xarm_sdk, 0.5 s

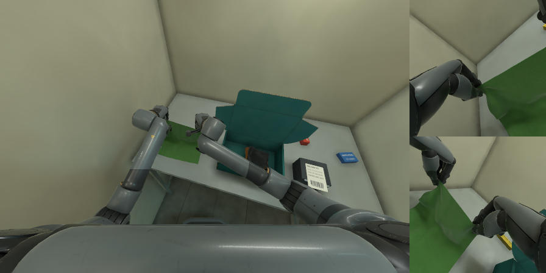R 566 34 131, 17 18 -97, 97 14 20, 0, tips 16 39 125, 24 52 125, 6 51 125, -14 42 56. L 619 213 135, 26 10 -96, -96 16 -24, 0, tips 14 -41 124, 24 -52 125, 6 -51 125, -13 -48 121. Base. Head 0 54. Camera 123 0 679, 58 0 -81, 0 -100 0
right.set_servo_cartesian([565.8, 33.9, 131.1, 168.6, -8.5, 100.2])
right.set_gripper_position(0)
right.move_thumb(16.0, 38.7, 124.7)
right.move_index(23.9, 51.9, 125.4)
right.move_middle(5.6, 50.7, 124.7)
right.move_ring(-13.5, 42.4, 56.3)
left.set_servo_cartesian([618.6, 212.6, 134.6, -166.0, 7.9, -97.5])
left.set_gripper_position(0)
left.move_thumb(14.2, -40.6, 124.2)
left.move_index(23.9, -51.9, 125.4)
left.move_middle(5.6, -50.6, 125.5)
left.move_ring(-12.6, -47.7, 121.1)
base.move(0.0, 0.0, 0.0)
head.move(0.1, 54.4)

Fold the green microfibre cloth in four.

right.set_servo_cartesian([585.7, 27.6, 109.4, 168.3, -7.9, 99.5])
right.move_thumb(18.3, 59.4, 116.9)
right.move_index(22.9, 39.6, 120.6)
right.move_middle(5.6, 41.6, 120.0)
right.move_ring(-13.4, 42.5, 56.2)
left.set_servo_cartesian([639.1, 207.1, 113.0, -167.2, 7.6, -98.9])
left.set_gripper_position(2)
left.move_thumb(18.5, -59.4, 117.3)
left.move_index(22.9, -39.6, 120.6)
left.move_middle(5.6, -44.3, 122.2)
left.move_ring(-13.1, -47.6, 121.1)
